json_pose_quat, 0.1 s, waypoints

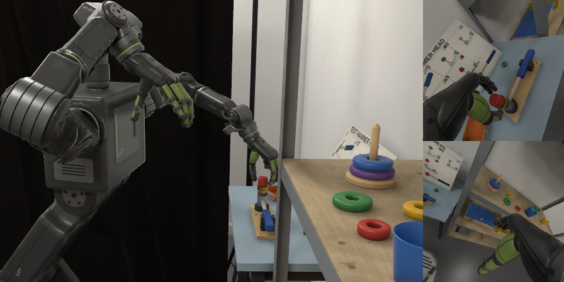R 269 -220 424, 0 0 -100, 100 -1 0, 96, tips 15 -12 123, 21 106 124, 4 106 125, -13 107 122, -28 104 102. L 428 335 117, 0 0 -100, -93 36 0, 46, tips 15 -16 124, 24 -77 125, 7 -77 125, -10 -40 66, -21 -39 59. Base. Camera 591 -1173 636, -21 94 -25, 98 22 1
{"right": {"position": [0.269, -0.220, 0.424], "rotation": [0.001, -0.711, -0.703, 0.000], "gripper": 0.096, "thumb": [0.015, -0.012, 0.123], "index": [0.021, 0.106, 0.124], "middle": [0.004, 0.106, 0.125], "ring": [-0.013, 0.107, 0.122], "little": [-0.028, 0.104, 0.102]}, "left": {"position": [0.428, 0.335, 0.117], "rotation": [0.001, 0.568, -0.823, 0.000], "gripper": 0.046, "thumb": [0.015, -0.016, 0.124], "index": [0.024, -0.077, 0.125], "middle": [0.007, -0.077, 0.125], "ring": [-0.010, -0.040, 0.066], "little": [-0.021, -0.039, 0.059]}, "base": [0.000, 0.000, 0.000]}

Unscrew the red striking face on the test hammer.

{"right": {"position": [0.270, -0.220, 0.424], "rotation": [0.001, -0.707, -0.707, 0.000]}, "left": {"position": [0.428, 0.335, 0.116], "rotation": [0.000, 0.567, -0.824, 0.001], "gripper": 0.036, "thumb": [0.015, -0.021, 0.124], "index": [0.024, -0.072, 0.125], "middle": [0.007, -0.072, 0.125], "ring": [-0.010, -0.040, 0.065]}}
